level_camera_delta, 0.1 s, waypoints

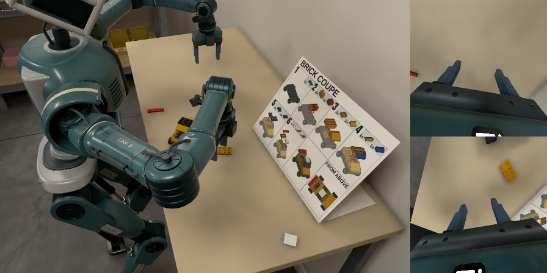R 33 674 662, 0 100 1, 46 -1 89, 54. L 3 689 1197, 0 100 1, 95 -1 30, 78. Base. Camera 1661, -1 69 73, 100 1 0

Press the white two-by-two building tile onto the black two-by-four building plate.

R530502462499565500500 L500499499499501500500 B500500500
